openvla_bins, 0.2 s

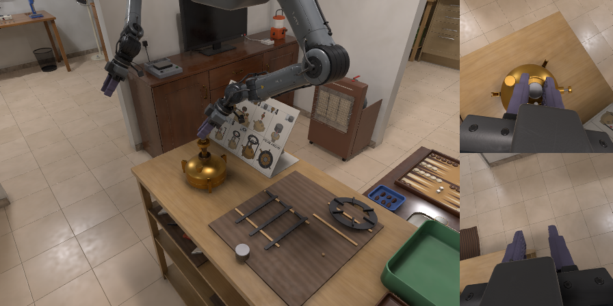R -510 -256 1292, -52 84 17, -55 -48 68, 36. L -105 -78 1181, -62 63 47, 1 -59 81, 23. Base. Camera 854, -2 -81 -59

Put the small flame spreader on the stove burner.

128 128 128 128 128 128 97 127 128 130 128 129 128 0 128 128 128
